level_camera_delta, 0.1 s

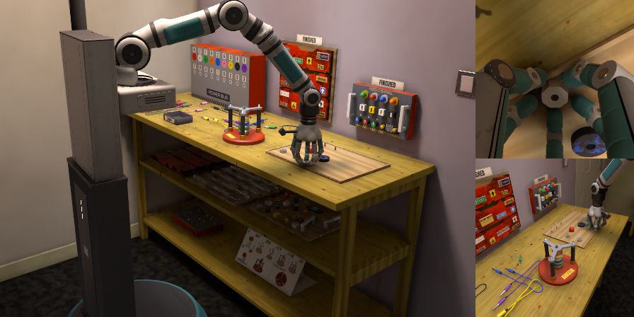R 267 679 1819, 0 100 0, 73 0 68, 37, tips 0 -26 147, 25 -8 146, 16 22 146, -15 21 147, -25 -8 146. Base. Camera 704, 0 35 94, 100 -1 0

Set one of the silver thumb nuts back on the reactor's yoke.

R499500500500500500494t500504500i497501500m497497500r502497500l504502500 B500500500
